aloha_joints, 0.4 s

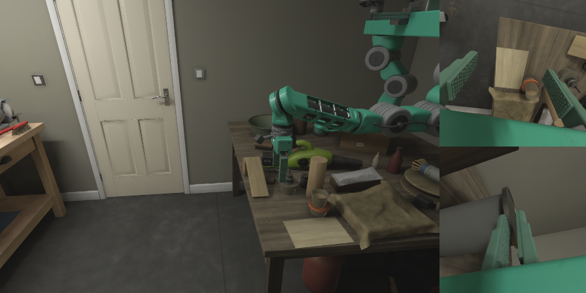R joints 57 -43 50 62 56 60 11, 95 -708 172, -26 -97 0, 0 0 100, 12. L joints 9 24 56 29 127 139 118, 593 325 317, 0 0 -100, 0 -100 0, 104. Torso joints 555. Base. Camera 770 1097 771, 3 -91 -42, -100 -2 -3
[0.149, 0.411, 0.979, 0.499, 2.217, 2.420, 2.067, 1.00, 0.987, -0.749, 0.871, 1.083, 0.984, 1.055, 0.186, 0.12, 0.555, 0.000, 0.000, 0.000]

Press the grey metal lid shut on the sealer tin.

[0.149, 0.411, 0.979, 0.500, 2.218, 2.420, 2.068, 1.00, 0.915, -0.846, 0.916, 1.152, 1.070, 1.104, 0.101, 0.00, 0.555, 0.000, 0.000, 0.000]
